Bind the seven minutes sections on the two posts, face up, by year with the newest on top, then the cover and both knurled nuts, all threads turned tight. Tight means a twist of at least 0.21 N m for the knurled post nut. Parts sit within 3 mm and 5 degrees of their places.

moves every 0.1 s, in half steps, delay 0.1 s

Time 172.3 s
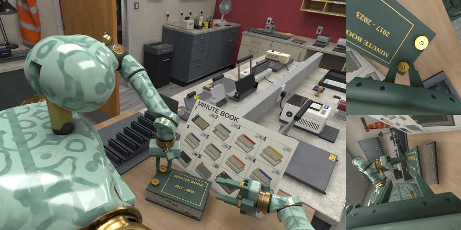C531 R549652387412517544516599493060e567609305 L504664415500600500400500503029e456568451

L500500500500516500500
L500500500500518500500
L499500498502518499500
L499500498502516499500
L500500500500518500500
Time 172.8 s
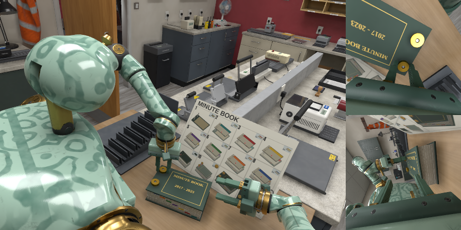C531 R549652387412517544516599492060e567609305 L504664415500600500402500518028e456567450

L500500500500530500500
L500500500500540500500
L500500500500536500500
L500500500500484500500
hold
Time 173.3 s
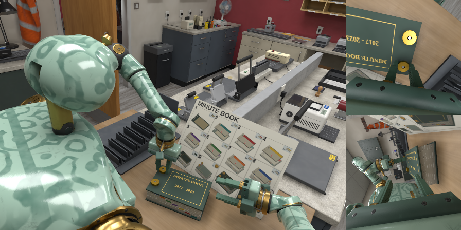C531 R549652387412517544516599493060e567609305 L504664415500600500408500540028e456567450

hold
hold
hold
L500500500500498500532
hold
hold
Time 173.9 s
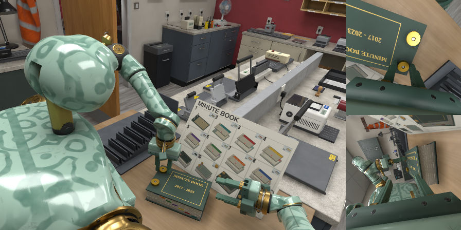C531 R549652387412517544516599493060e567609305 L504664415500600500404500529049e456567450

hold
R500494497 L499492498
R504488489 L499480498
R510478483 L497458500
R512470476 L496432501
